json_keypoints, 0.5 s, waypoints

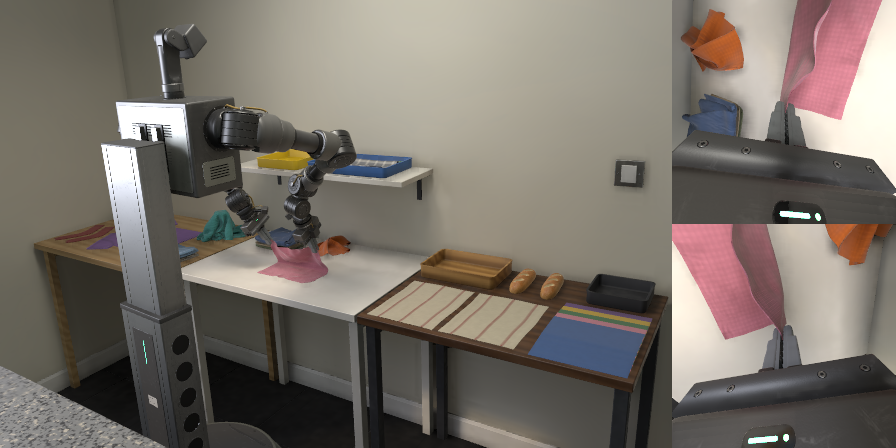R 517 -98 911, 44 6 -90, 90 6 44, 2. L 502 129 910, 44 -27 -86, -90 -6 -44, 2. Base. Camera -1066 -1552 1645, 73 62 -29, 63 -77 -6
{"right": {"points": [464.4, -105.5, 1019.2, 506.8, -98.7, 906.6, 526.4, -97.4, 916.2]}, "left": {"points": [449.6, 161.9, 1012.4, 492.2, 128.4, 904.8, 511.8, 129.6, 914.3]}, "base": [0.0, 0.0, 0.000]}

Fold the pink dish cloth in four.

{"right": {"points": [424.7, -110.5, 987.7, 481.6, -102.7, 881.8, 498.7, -101.6, 893.0]}, "left": {"points": [410.7, 157.8, 982.3, 467.4, 125.0, 881.3, 484.2, 126.0, 892.4]}, "base": [0.0, 0.0, 0.001]}
